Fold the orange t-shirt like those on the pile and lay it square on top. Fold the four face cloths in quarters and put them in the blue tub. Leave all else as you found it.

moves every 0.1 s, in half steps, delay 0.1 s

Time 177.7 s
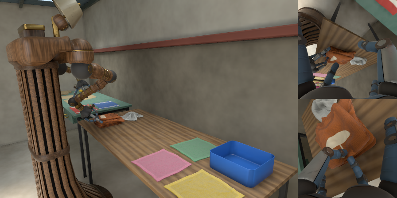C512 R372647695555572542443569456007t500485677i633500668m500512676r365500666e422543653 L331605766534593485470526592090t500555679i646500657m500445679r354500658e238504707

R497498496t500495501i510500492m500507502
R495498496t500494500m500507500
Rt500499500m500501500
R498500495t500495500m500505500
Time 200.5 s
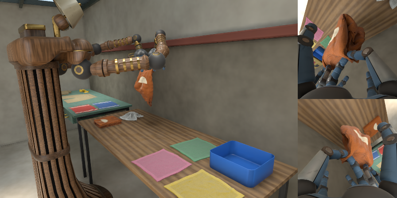C512 R512532661479594527443466575001t500488674i616500677m500509673r384500677e514512549 L492532687521594473443534575002t500512674i616500677m500491673r385500677e377484730

hold
hold
hold
R496512498 L496512498
R495526497 L495526497
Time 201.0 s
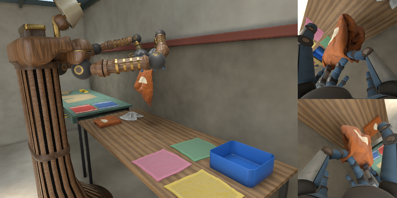C512 R511532661479594527443466575001t500488674i616500677m500509673r384500677e514512549 L492532687521594473443534575002t500512674i616500677m500491673r385500677e377484730

R495534497 L493534496e495512506
R494534495e501518489 L493534496
R492538494e501520485 L491538496
R490542493 L490542493
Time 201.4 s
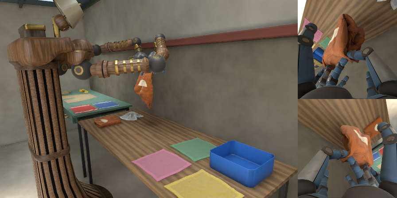C512 R511540660479594527443466575001t500488674i616500677m500509673r384500677e514516548 L491540687521594473443534575002t500512674i616500677m500491673r385500677e376486731

R488546492 L488546492
R488548492 L486550493
R486548491 L486548491
R483550489e499532484 L485550490e491522509
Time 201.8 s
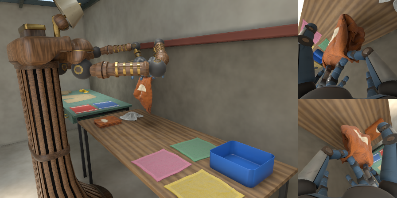C512 R509550659479594527443466575001t500488674i616500677m500509673r384500677e514522545 L489550685521594473443534575002t500512674i616500677m500491673r385500677e375491734

R482552487e499530479 L481552489e488520510
R479552483e497534479 L478552485e488524512
R474554481e496538476 L474554481e488522512
R470554479e494538475 L470554479e486520511
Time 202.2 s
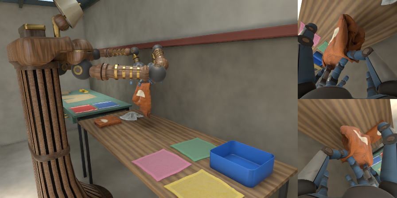C512 R505561656479594527443466575001t500488674i616500677m500509673r384500677e514529540 L485561682521594473443534575002t500512674i616500677m500491673r385500677e373496736

R468556475e492540471 L467554477e483522512
R464554474e490540471 L463556475e483524512
R460556472e489542468 L460556472e483522512
R459556471e489542468 L459556471e486520511
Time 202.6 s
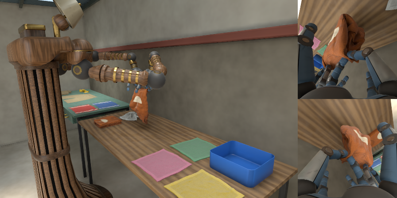C512 R498573651479594527443466574001t500488674i616500677m500509673r384500677e512538534 L478574677521594473443534575002t500512674i616500677m500491673r385500677e369500738

R459558469e487540467 L459556471e487520509
R459558469e484542468 L459558471e485522508
R459558469e484542470 L459558469e489524508
R459558469e482540469 L459558471e490524506
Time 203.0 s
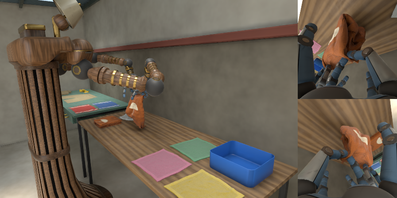C512 R489586644479594527443466574001t500488674i616500677m500509673r384500677e509547526 L470586671521594473443534575002t500512674i616500677m500491673r385500677e366504740

R459556469e482540469 L457558470e492522507
R458556468e480540468 L455558469e493524505
R456558467e477540469 L456556467e494524504
R456556467e476538468 L456556467e495524502
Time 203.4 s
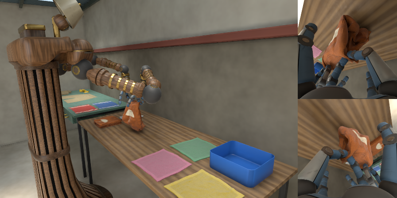C512 R481599638479594527443466574001t500488674i616500677m500509673r384500677e505556519 L461599664521594473443534575002t500512674i616500677m500491673r385500677e364509742

R456556467e476536468 L456556467e496526503
R456554467 L456556467e496530505
R456554467 L455554469e499526502
R456552467 L455552469e499526502
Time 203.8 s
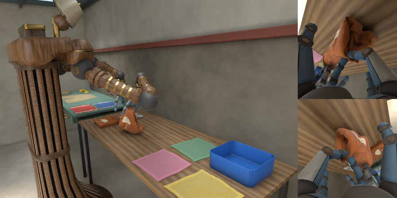C512 R471611631479594527443466574001t500488674i616500677m500509673r384500677e499565511 L452611657521594473443534575002t500512674i616500677m500491673r385500677e363515742

R457552466 L456552467
R456550467 L456552467
R458548468 L458550468
R459548469 L457548470
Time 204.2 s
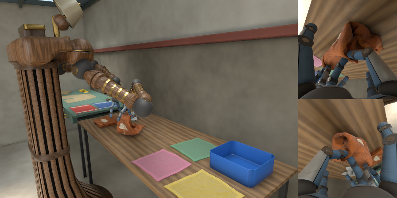C512 R462622624479594527443466574001t500488674i616500677m500509673r384500677e492572504 L443622650521594473443534575002t500512674i616500677m500491673r385500677e363522743

R459546469 L457546470e502536496
R459544469 L459544471e502534496
R459542469 L460542472e497542496
R461540470 L460540472e498542495
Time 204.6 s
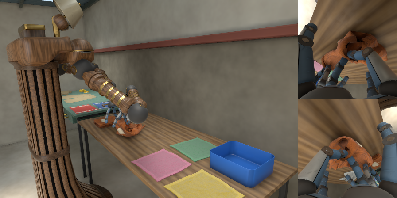C512 R454632617479594527443466574001t500488674i616500677m500509673r384500677e486577497 L434632643521594473443534575002t500512674i616500677m500491673r385500677e363530742

R462538473 L460540472e495542497
R464536474 L462536473e495540496
R464534474 L465534476e495536496
R466530474 L465530476e494536495
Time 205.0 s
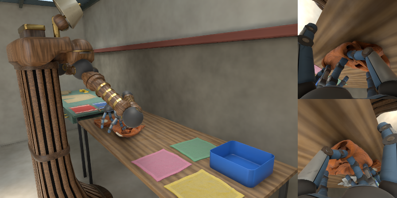C512 R446640611479594527443466575001t500488674i616500677m500509673r384500677e479581491 L426641637521594473443534575002t500512674i616500677m500491673r385500677e362540741

R468528475 L468528475e494536495
R471526477 L468526478e496530494
R472524480 L472524480
R474520481 L474522481
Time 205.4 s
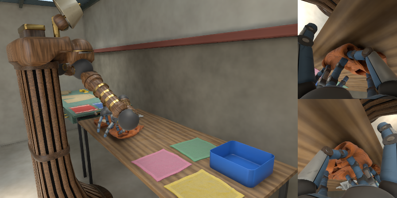C512 R439646606479594527443466575001t500488674i616500677m500509673r384500677e474582485 L420646632521594473443534575002t500512674i616500677m500491673r385500677e361548740

R476518481 L477518484
R478514485 L478516485
R488510492
R495504496 L495504497
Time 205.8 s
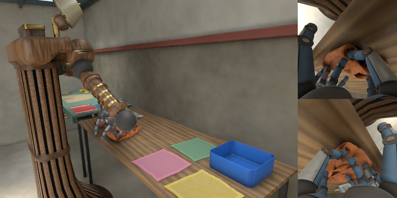C512 R435649603479594527443466574001t500488674i616500677m500509673r384500677e471582482 L415650629521594473443534575001t500512674i616500677m500491673r385500677e360553738

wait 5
L497502501
hold
hold
L498502499
hold
hold
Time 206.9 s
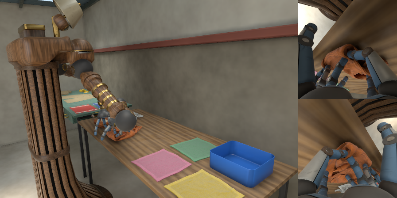C512 R435650602479594527443466575001t500488674i616500677m500509673r384500677e471582482 L415650629521594473443534575002t500512674i616500677m500491673r385500677e359554738

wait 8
R501502498 L497500501
R502502496t500510494m500485490 L496500503t500490494m500515490
R503500495t500507496m500489493 L494502504t500492495m500513492
R501500494t500506497m500490494 L494502504t500493496m500512493
Rt500502499i508500497m500495497r492500496 L496500505t500496498i507500496m500506496r492500496
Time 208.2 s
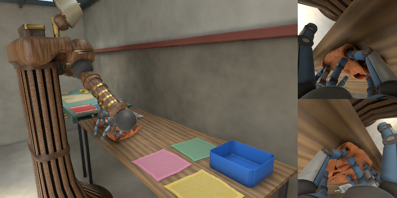C512 R435650602479594527443466575001t500488674i616500677m500509674r384500677e471581481 L415650630521594473443534575002t500512674i616500677m500491673r385500677e359554739

R502502496t500495502i516500491m500505502r480500489 L496500505t500504502i517500491m500495502r483500491
R503502495t500490504i522500487m500513505r478500487 L494502504t500510504i523500486m500487505r474500484
R503500495t500490504m501512505r479500486 Lt500510504i520500486m500487505r482500489
R500500496t500490503i513500491m501513504r486500489 L496500503t500510503i514500489m500486505r486500489
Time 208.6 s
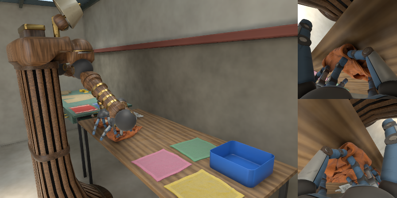C512 R436650601479594527443466575011t500484676i629500670m499514676r369500669e471581480 L414650631521594473443534575010t500516676i631500669m500486675r370500669e357553739

R500500496t500496501i510500492m500505501r491500493 L496500503t500504501i509500492m500494502r492500493
R500502496t500495500i508500494m500506500 L496502503t500505500m500494501
R502498496 L496500505i503500498
R502486496 L496490505
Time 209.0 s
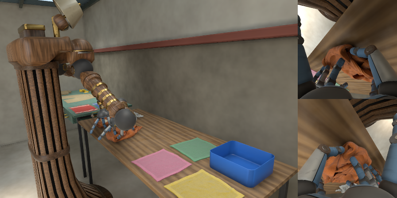C512 R437650600479594527443466575030t500475679i644500659m500525679r354500658e471580479 L414650631521594473443534575031t500525679i645500658m500475679r355500658e357553739

R503472495 L494480504
R504462493e503488490 L494472504
R504460491 L494468504
R504472495 L493468505
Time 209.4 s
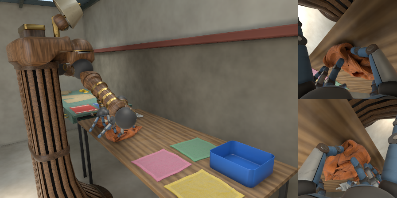C512 R437644599479594527443466575036t500472679i646500657m500528679r354500658e471577478 L413646632521594473443534575036t500528679i646500657m500472679r354500657e356550741

R503486499 L493472505
R500496500 L496484505
R498500499
hold
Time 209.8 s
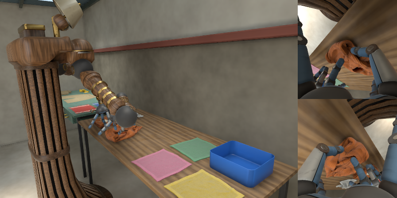C512 R439640599479594527443466575036t500472679i646500657m500528679r354500658e473575478 L412640634521594473443534575036t500528679i646500657m500472679r354500657e354545742

hold
R511498510496496498500t500502499m500498499 L498500499502500501500
R523496520495494496500t500508496i497500502m500489495r502500502 L500498500504498502500
R533496529496492494500t500502499i499500500m500497499r500500499 L504496502504498502500
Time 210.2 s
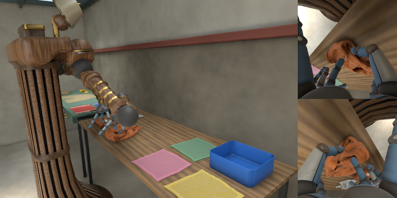C512 R440639600480595525441468574034t500473678i646500657m500527678r354500658e474575479 L412640633520594474443533575036t500528679i646500657m500472679r354500657e355545742

R537494534495492493500t500507497i497500502m500489495r502500502 L504496502505498503500
R543494539493490492500t500511494i493500506m500484491r505500504 L504496502507498504500
R548494543494490490500t500514492i492500506m500480488r507500506 L504498502507498504500
R551496547494488490500t500495503i503500498m500507504r496500497 L504498500507498504500
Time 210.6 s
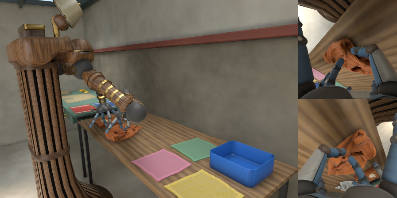C512 R449638608483597519434474571008t500484673i641500662m500512671r359500662e484574491 L413639634518596478441528575036t500528679i646500657m500472679r354500657e359544741

R552496548494486490500t500495504i502500499m500506505r498500498 L506496501509498504500e536488491
R553498550493486488500t500488507i508500494m500518510r494500495 L508498502509496504500
R555500551493486488500t500494503m500510505r495500496 L509500500509496504500
R553500555494484490500t500496502r495500496 L507500499509498504500
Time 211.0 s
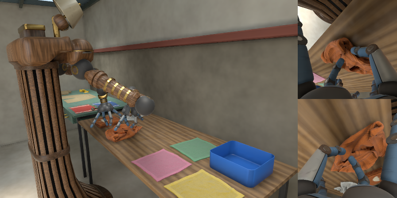C512 R462637618489599512426484565021t500478677i644500659m500519676r359500662e495570507 L415639635516598485438522575036t500528679i646500657m500472679r354500657e366542739

R551502560494482490500t500499500r497500497 L509500500509498504500
R544506570494480490500t500499500 L512502497509496504500
R536508577495478491500r499500499 L514504494509496504500
R529510583495478491500r496500497 L518504491510498503500
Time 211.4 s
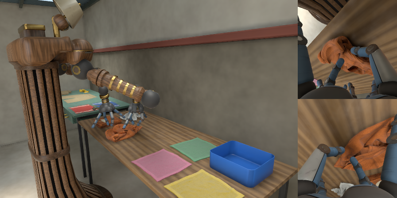C512 R472638633493600505416492554029t500476678i645500659m500525678r357500660e503565526 L417639635512599491436514575036t500528679i646500657m500472679r354500657e374542736

R522514582497480492500 L520504485508498502500
R517516579497482492500r498500498 L522506482507496504500
R513516573497482492500 L525506481507496504500e549500468
R510520563498486495500 L525506481508498502500
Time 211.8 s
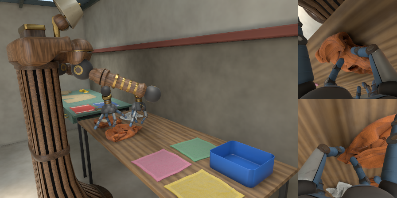C512 R478641650498600501409498540030t500475679i645500659m500525678r354500657e506562547 L422640632510600498433508574036t500528679i646500657m500472679r354500657e383543730

R507524554500492496500 L522506482508498502500
R504528546 L522508482505498503500
R502532541501500498500 L520508483505498503500
R499534533 L518506486
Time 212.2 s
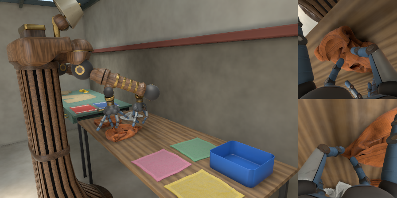C512 R479646662500600499406500535030t500475679i645500659m500525678r354500657e505562562 L428641629507600503432503573036t500528679i646500657m500472679r354500657e393543723

R497528525 L514504489504500500500
R497516514 L506504492
L500502496
R498500499
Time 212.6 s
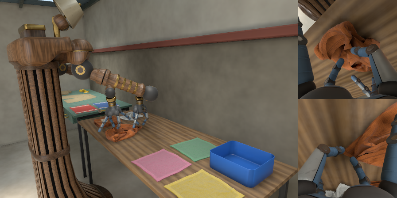C512 R479651667500600499406500535030t500475679i645500659m500525678r354500657e502565567 L430642627507600505432501573036t500528679i646500657m500472679r354500657e398544719

hold
R498502499 L498502499
R500508500 L498510499
R500514500501500503500 L496518498
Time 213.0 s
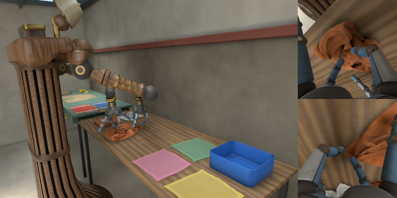C512 R479651667500600500406500535030t500475679i645500659m500525678r354500657e502565567 L430642627507600505432501573036t500528679i646500657m500472679r354500657e398544719

R498522499 L496526498
R499526497503500504500 L496530498
R498526499e495508496 L496532498e503512495
R501526498501500503500 L496530498
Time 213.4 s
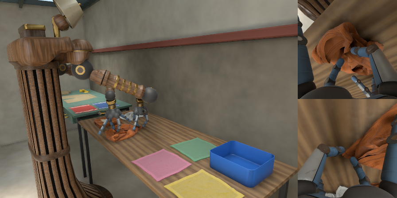C512 R479656667498600501406497535030t500475679i645500659m500525678r354500657e501568566 L430648626507600505432501573036t500528679i646500657m500472679r354500657e397548718

R498522499501500503500 L498526499
R498518499 L496522498
R498510499502500501500 L496512498
L498504499
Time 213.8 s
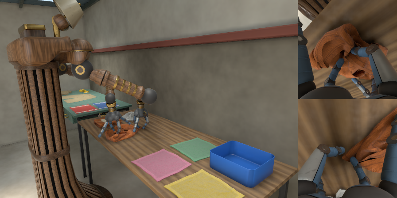C512 R479660667496600501407496535029t500476678i645500659m500525678r354500657e501569566 L429653626507600505432501573036t500528679i646500657m500472679r354500657e397550717

hold
Rt500498502
hold
Rt500501501m500498500 Lt500498500m500503499
Rt500501499i501500499m500495498r501500501 Lt500494498i498500501m500510496r502500502
R493508501t500507496i497500502m500488494r506500505 L497502501t500488495i495500504m500519491r505500505
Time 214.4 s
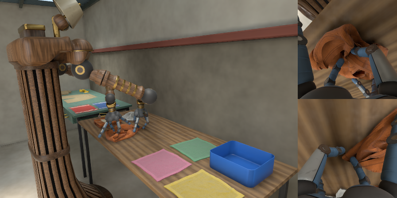C512 R480660667496600501407496535027t500477678i645500659m500524679r354500657e501569566 L430653626507600505432501573034t500526679i646500658m500473679r354500657e397550717

R490506502501498503500t500513493i494500505m500480489r507500506 Lt500483490i492500507m500526485r508500506
R490504502i490500508r508500506 L496500503t500484491i492500506m500523486r508500506
R493500501501500503500t500510495i493500505m500485492r508500506 Li492500506m500514492r508500506
R495500502t500508496i495500504m500489494r508500506 Lt500494497i492500506m500508495r508500506
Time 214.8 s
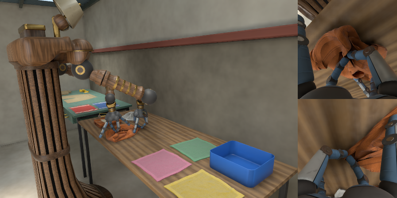C512 R478661667495600502406495535000t500488672i634500667m500508670r362500664e500570566 L429653627507600505432501573000t500512672i637500665m500493669r363500664e397550717

R495500502501500503500i498500502m500489493r508500505 L497502501i492500505m500509495r508500505
Rt500509495m500488492r508500505 Lt500492496i492500505m500510494r508500505
R496500500501500503500t500510494i499500500m500487492r508500505 L497502501t500489495i492500505m500512494r508500505
R496500500r508500505 L496500500t500488495i492500505r508500505
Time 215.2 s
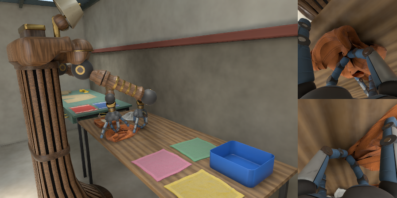C512 R477660668493600502406493535000t500488674i630500671m500507671r371500670e500571566 L429653627507600505432501573000t500513673i628500671m500494669r372500670e397550718

R496500500r509500505 Lt500488494i491500505m500513493r509500505
R496502500502500501500i503500498r508500504 L497502501t500487493i494500503m500515492r508500504
R496502500t500511494 Lt500487492
Rm500486491r505500502 Lt500486492i498500501m500516490r504500502
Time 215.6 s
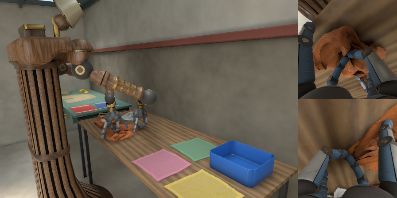C512 R477661668492600503407492535000t500488674i625500674m500507671r381500675e500571565 L429653627507600505432501573000t500512676i619500676m500494672r381500676e396550718

L498500499i497500501
hold
hold
Rt500511493m500485490 Li499500500m500517488
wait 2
R501486498500502500500 L498488504499502502500
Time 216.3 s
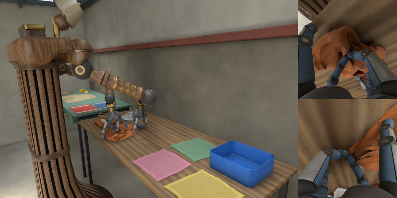C512 R477661668492600503407492535000t500489674i626500673m500508672r384500677e500571565 L429653627507600505432501573000t500512676i615500677m500493673r384500677e396550718

R503468495499504497500 L499476506499504502500
R504454491497504496500 L500464509498506504500
R505446489497504496500e517468497 L497458510497508505500
R507440490498504495500 L501452512496508505500e492454521
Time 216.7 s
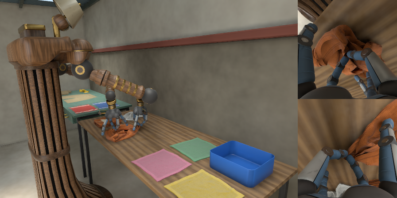C512 R478653667494600502407493537000t500489674i626500673m500508672r384500677e501569564 L429647629505600504435500576000t500512676i615500677m500494673r384500677e396547720

R508438488496504494500 L499450511496508505500e491456518
R505440489498504495500 L501450512498508504500
R505444489497504496500 L499456511498508504500
R506452492497504496500 L500462509497508505500
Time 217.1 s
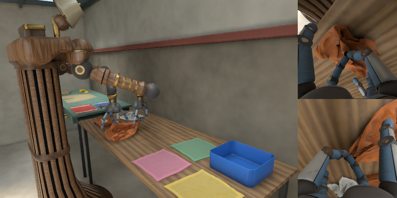C512 R480640664498600501408498540000t500489674i626500673m500508672r384500677e505561563 L429636631502600501440500580000t500512676i615500677m500494673r384500677e394538724

R504464495497502496500 L498470508498506504500
R502480496 L500484504
hold
L498502499
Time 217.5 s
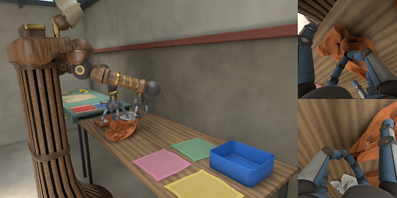C512 R481633663500600500409500541000t500489674i626500673m500508672r384500677e506557563 L429630633501600500442500582000t500512676i615500677m500494673r384500677e392533726

hold
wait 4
R504490491500504500500 L500492504500504500500
R511478483 L502484510500510500500
R515470478500506500500 L502478514500512500500
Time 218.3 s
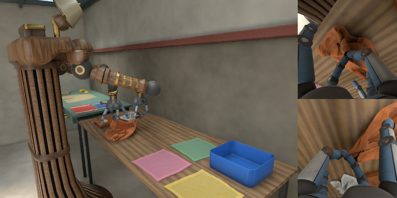C512 R481632663500600499409500542000t500489674i626500673m500508672r384500677e507556562 L429630633500600500443500582000t500512676i615500677m500494673r384500677e392533726

R516468477500506500500 L504474515500514500500e490470511
R517464475500506500500 L506472516500514500500e490468511
R517460470500508500500 L505470518500516500500e488468512
R518456467500508500500 L504466520500518500500e485466513
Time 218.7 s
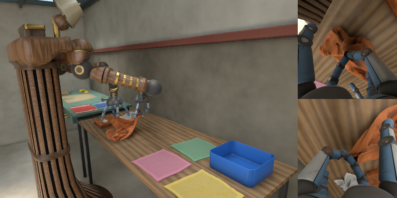C512 R485625658500600500411500546000t500489674i626500673m500508672r384500677e508553557 L430624637500600500452500588000t500512676i615500677m500494673r384500677e390527728

R518454467500508500500 L504462520500520500500
R519452465498510499500 L505460518500520500500
R518450462498510499500e509470467 L505458518500520500500
R517444461500510500500e509466464 L504454520502522501500
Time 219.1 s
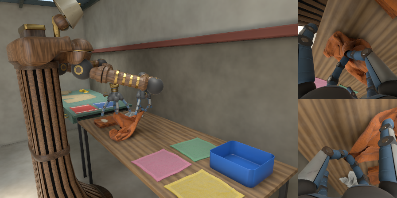C512 R489615650500600500415500552000t500489674i626500673m500508672r384500677e510549549 L432616641500600499465501594000t500512676i615500677m500494673r384500677e386519731

R515442460499510502500 L505452518502524501500
R515442460499510502500 L504450515500524500500
R512442461498512499500 L502450514500524500500e484462506
R510438461498512499500 L501448512500524500500e484460506
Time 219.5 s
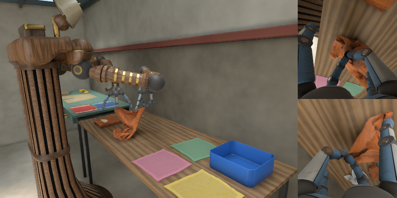C512 R493602642500600500419500559000t500489674i626500673m500508672r384500677e512543540 L433605645500600500482500598000t500512676i615500677m500494673r384500677e383511733

R509436460500510500500e506442465 L503446508500526500500e488464503
R507436459500508500500e506422461 L500444504500526500500
R501436456497508501500e502434463 L499442502500526500500
R494436453499508502500e497454461 L496440498500528500500
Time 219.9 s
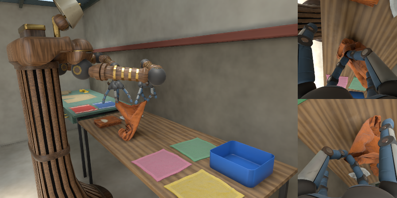C512 R496588633501600500424500565000t500489674i626500673m500508672r384500677e513531531 L434593647500600500502500600000t500512676i615500677m500494673r384500677e379503734

R489434450500508500500e495438451 L499440497500528500500
R484434446499508502500e489422450 L497440496502526501500
R482432445499508502500e486430451 L497438496502526501500
R478434445499506502500 L498438495500526500500
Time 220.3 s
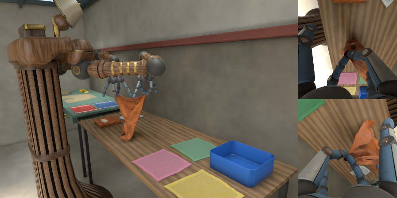C512 R494574622500600500428500570000t500489674i626500673m500508672r384500677e512517521 L434579647500600500523500597000t500512676i615500677m500494673r384500677e378496733

R475436446499506502500e483460452 L498438495500526500500
R472438448499508502500e476430453 L495436496500526500500
R469440449498508499500e472420453 L496438494500526500500
R467442453498506499500e475444456 L495440493500526500500
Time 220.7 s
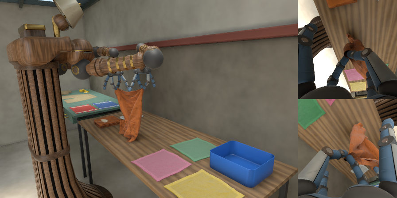C512 R490560611500600500432500573000t500489674i626500673m500508672r384500677e507504509 L434565646500600500542500591000t500512676i615500677m499494673r384500677e376490732

R468444456499506502500e476464462 L495442493500526500500
R469448458500504500500 L495444493500524500500
R466450459501502498500 L495444493503520499500
R465452463503500499500 L490446488503516499500e501470489
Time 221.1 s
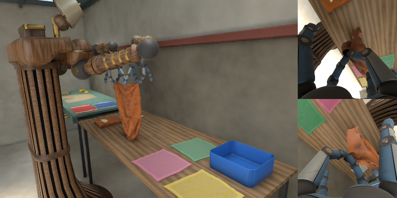C512 R483547601501600500435501576000t500489674i626500673m500508672r384500677e502494500 L433552644501600500559500581000t500512676i615500677m499494673r384500677e376486731

R465454463503498499500 L483450485504514497500e499468488
R465458463502500496500 L478452481504514495500e499468488
R466462465502500496500 L475454479504512497500e500470487
R467464468 L473456478504510497500
